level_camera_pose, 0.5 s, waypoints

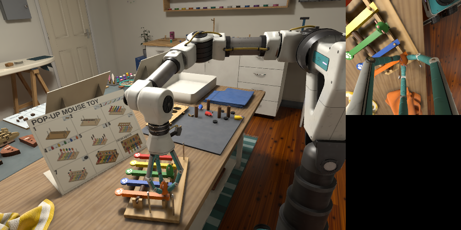R -52 522 548, 0 100 -5, 32 -5 -95, 19, tips 0 -16 198, 15 9 198, -13 8 199. Base. Camera 612, -2 44 90, 100 4 0
R487631387500600495532495405019t500500500i500500500m500500500 B500500500

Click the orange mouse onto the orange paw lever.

R487634387500600494532494406027t500525490i465478481m534479482
